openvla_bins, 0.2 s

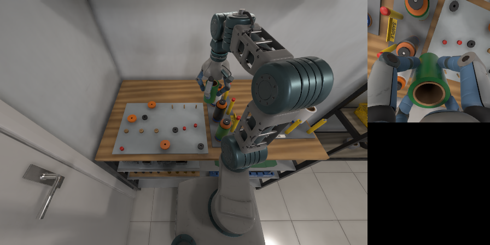R 123 -145 656, -1 57 82, -90 -36 24, 51, tips 0 -35 157, 36 0 157, 0 35 157, -34 0 158. Base. Head 2 55. Camera 687, 0 -57 -82

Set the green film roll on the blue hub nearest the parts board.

164 127 121 128 128 127 58 128 128 128 128 128 128 128 128 128 128 128 128 128 128 128 128 128
